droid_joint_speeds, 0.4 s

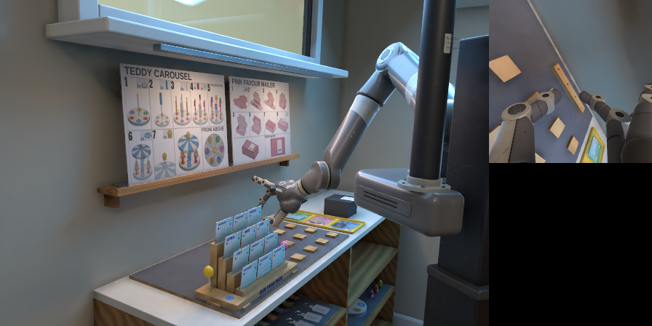R joints 22 60 35 124 -1 -47 5, 634 211 103, 67 47 -58, 69 -10 72, 32, tips 0 -29 175, 30 125 157, 0 27 178, -30 123 159. Torso joints 802. Base. Camera -671 697 478, 94 -30 -14, -30 -95 3

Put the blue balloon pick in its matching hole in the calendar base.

[0.03, 0.05, 0.10, 0.07, 0.39, -0.12, 0.23, 0.79, 0.000, 0.000, 0.000, 0.000, 0.000, 0.000, 0.000, 0.000, 0.000, 0.000, 0.000, 0.000, 0.000, 0.000, 0.000, 0.000]
